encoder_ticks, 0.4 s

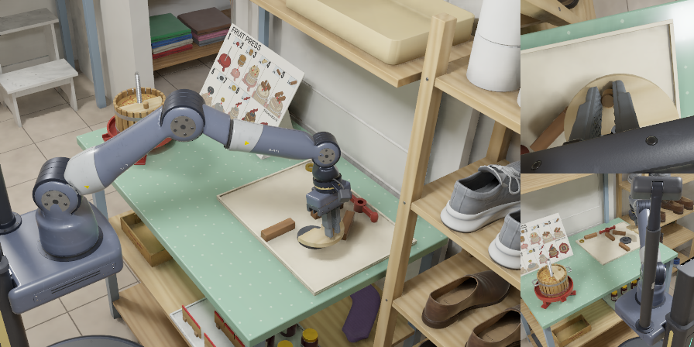R joints 33 62 39 -10 71 54, 599 -391 966, 3 -22 -97, -100 -10 -1, 15. Torso joints 523. Base. Camera -313 -1351 2093, 47 66 -59, 82 -57 2
2421,2748,2497,1932,2852,2667,15,523,0,0,2048

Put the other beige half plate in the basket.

2358,2615,2647,1949,2818,2548,0,523,0,0,2048
